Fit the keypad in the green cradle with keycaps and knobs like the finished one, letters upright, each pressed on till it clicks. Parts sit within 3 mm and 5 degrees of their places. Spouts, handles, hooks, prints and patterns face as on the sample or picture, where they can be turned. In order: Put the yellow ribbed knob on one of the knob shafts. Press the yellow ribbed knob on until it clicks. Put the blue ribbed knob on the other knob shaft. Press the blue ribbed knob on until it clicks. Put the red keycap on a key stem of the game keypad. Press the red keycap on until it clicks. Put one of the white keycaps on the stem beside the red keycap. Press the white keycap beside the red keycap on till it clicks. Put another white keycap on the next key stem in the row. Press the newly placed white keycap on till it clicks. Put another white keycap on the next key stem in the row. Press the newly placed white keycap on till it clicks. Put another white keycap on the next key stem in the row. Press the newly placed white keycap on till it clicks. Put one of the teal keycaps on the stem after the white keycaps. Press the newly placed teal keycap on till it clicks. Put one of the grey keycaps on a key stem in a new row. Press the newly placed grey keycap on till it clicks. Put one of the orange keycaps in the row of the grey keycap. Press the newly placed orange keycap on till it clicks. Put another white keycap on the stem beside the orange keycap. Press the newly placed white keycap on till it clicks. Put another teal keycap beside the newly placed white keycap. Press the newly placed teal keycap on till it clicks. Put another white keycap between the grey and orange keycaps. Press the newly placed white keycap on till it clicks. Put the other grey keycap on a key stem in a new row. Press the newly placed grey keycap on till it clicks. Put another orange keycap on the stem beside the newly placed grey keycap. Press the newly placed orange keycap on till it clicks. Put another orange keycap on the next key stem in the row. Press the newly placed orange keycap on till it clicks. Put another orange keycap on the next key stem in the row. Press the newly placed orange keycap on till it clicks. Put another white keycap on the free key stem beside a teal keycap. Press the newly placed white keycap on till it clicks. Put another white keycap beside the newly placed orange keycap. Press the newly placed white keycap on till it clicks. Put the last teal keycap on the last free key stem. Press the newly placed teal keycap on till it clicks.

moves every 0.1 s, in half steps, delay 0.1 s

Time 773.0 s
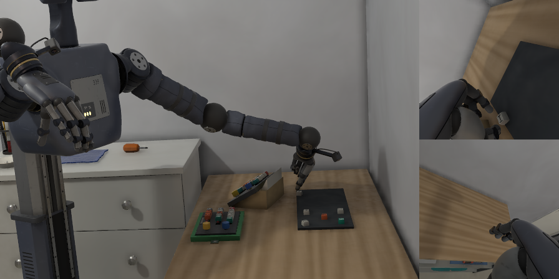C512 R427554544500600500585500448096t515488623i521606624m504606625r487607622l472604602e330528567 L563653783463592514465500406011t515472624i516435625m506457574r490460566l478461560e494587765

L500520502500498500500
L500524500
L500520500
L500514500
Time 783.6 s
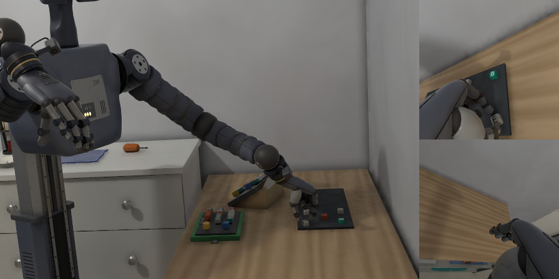C512 R427554544500600500585500448096t515488623i521606624m504606625r487607622l472604602e330528567 L557658709500600500404500471011t515472624i515435626m506457574r490460566l478461559e486595767

hold
hold
Lt500496501i500506500
hold
Lt500495500i501507500
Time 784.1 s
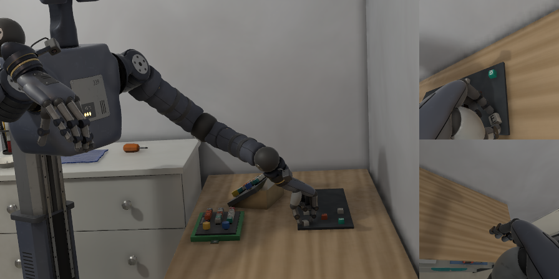C512 R427554544500600500585500448096t515488623i521606624m504606625r487607622l472604602e330528567 L557658709500600500404500471006t515469625i515439626m506457574r490460566l478461559e486595767

Lt500494500i501507500
Lt500495498i501505498m500500499r500500499
Lm500500498r500500498l501500498
L500492500m500500497r500500497
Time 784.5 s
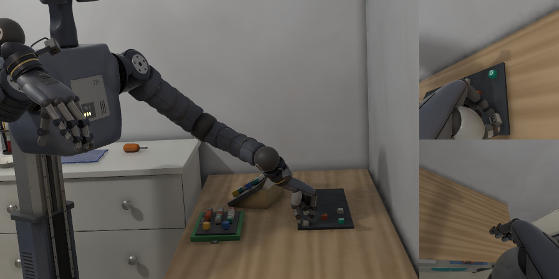C512 R427554544500600500585500448096t515488623i521606624m504606625r487607622l472604602e330528567 L557658709500600500404500471005t515468625i516441626m506457573r490460565l479461559e486595767

L500474500m500500497l500500497
L488454503500502500500
L467446505500504500500m500500498r500499498
L441456511500508500500
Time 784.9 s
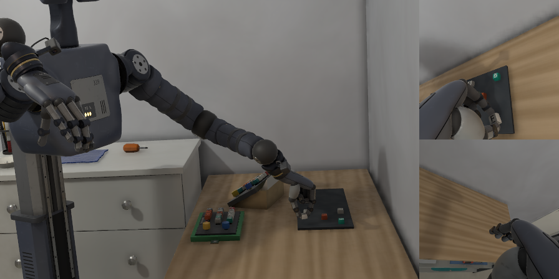C512 R428554544500600500585500448096t515488623i521606624m504606625r487607622l472604602e330528567 L554650709500600500404500472005t515468624i516441625m507456570r490460563l478461556e486592771

L418478515500512500500
L404494518500516502500e473466562
L400500518500516502500e473462560
L400500518500516500500e474462552
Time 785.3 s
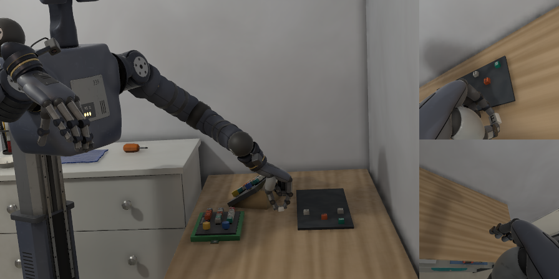C512 R427554544500600500585500448096t515488623i521606624m504606625r487607622l472604602e330528567 L534647713500600500402500482005t515468624i516441625m507456569r490459562l478461556e481585784

L400502516500516500500
L400502516500516502500
L400500518500516502500
L400500518500514502500
